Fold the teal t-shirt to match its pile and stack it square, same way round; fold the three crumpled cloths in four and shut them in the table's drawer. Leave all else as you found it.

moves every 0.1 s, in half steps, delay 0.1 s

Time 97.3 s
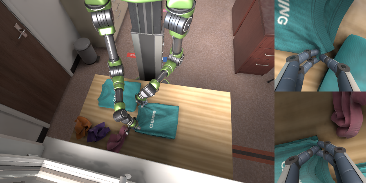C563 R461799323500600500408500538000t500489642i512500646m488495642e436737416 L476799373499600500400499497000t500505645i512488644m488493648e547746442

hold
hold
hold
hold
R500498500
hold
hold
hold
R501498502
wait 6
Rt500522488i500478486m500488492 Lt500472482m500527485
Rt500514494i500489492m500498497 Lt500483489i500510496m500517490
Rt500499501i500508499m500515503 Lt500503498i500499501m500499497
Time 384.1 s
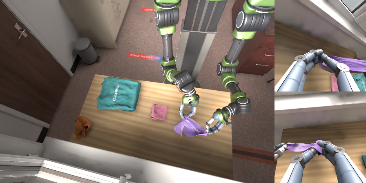C563 R544725319478578442404492526000t500494646i512501648m488502647e531743414 L581746302449562441416451522000t500505646i512499647m488498648e632749412

R496512522497476518500 L518478530526478502500
R497512524497476518500 L518478532526476502500
R496512522497478518500 L516478533524476503500
R499514523495478518500 L516478531523476501500
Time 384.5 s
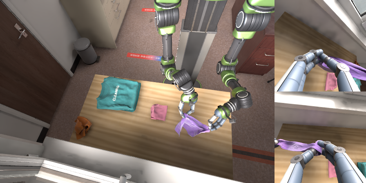C563 R544727323479575437402483512000t500494646i512501648m488502647e530745418 L585743307455570444415448503000t500505646i512499647m488498647e632750415

R499514523496478520500 L516478531523476501500
R499514523496476520500 L514478531525476501500
R497514524498476520500 L512480532526476502500
R497514524497476518500 L510482532526476502500
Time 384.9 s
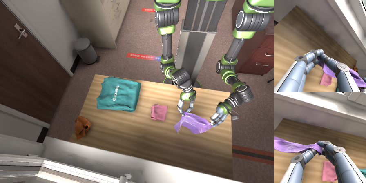C563 R544730326479571432404472500000t500494646i512501647m488502647e530747423 L587739312462577449416448484000t500505646i512500646m488498647e632750417

R497516524497478518500 L508484533524476503500
R499516523497478518500 L507484536523478501500
R499516525498476520500 L507482536523478501500
R499514525497476518500 L506482534523478501500
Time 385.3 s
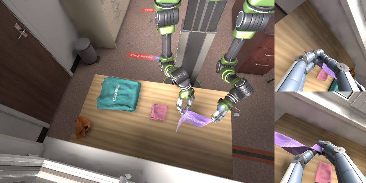C563 R544733329481568429408462488000t500494646i512501647m488502647e529748428 L589737318467584456420451466000t500504646i512500646m488498647e632750417

R498512521497480516500i500486492 L506486527521480502500
R497510518497486511500 L505490522517484501500
R499506511498492507500 L502492514511490501500i500512493
hold
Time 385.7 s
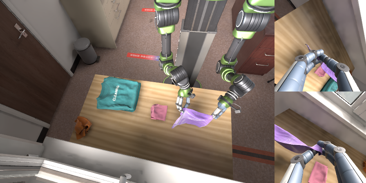C563 R543735333484565426414454479000t500495646i512501647m488502647e528749433 L590735322471588462425455452000t500504646i512500646m488498647e631750416

R501500502501498502500
hold
R499498503
hold
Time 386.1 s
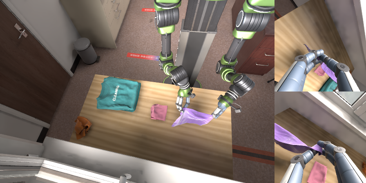C563 R543735333484565426415453478000t500495646i512501647m488502647e528749433 L590735322472589463426456450000t500504646i512500646m488498647e631750415

hold
hold
hold
hold
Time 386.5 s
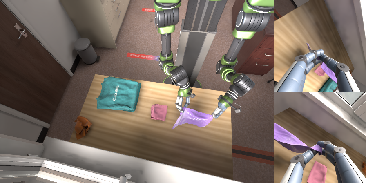C563 R543735333484565426414453478000t500495646i512501647m488502647e528749433 L590735322472589463426456450000t500504646i512500646m488498647e631750415

hold
hold
hold
hold
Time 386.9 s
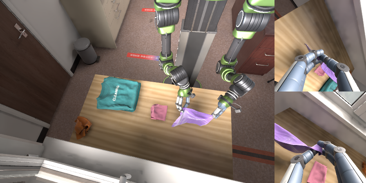C563 R543735333484565426414453478000t500495646i512501647m488502647e528749433 L590735322472589463426456450000t500504646i512500646m488498647e631750415

hold
hold
hold
hold
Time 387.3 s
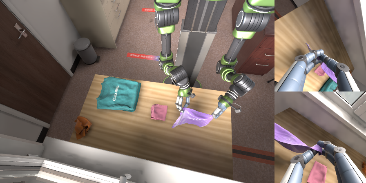C563 R543735333484565426414453478000t500495646i512501647m488502647e528749433 L590735322472589463426456450000t500504646i512500646m488498647e631750415

hold
hold
hold
hold
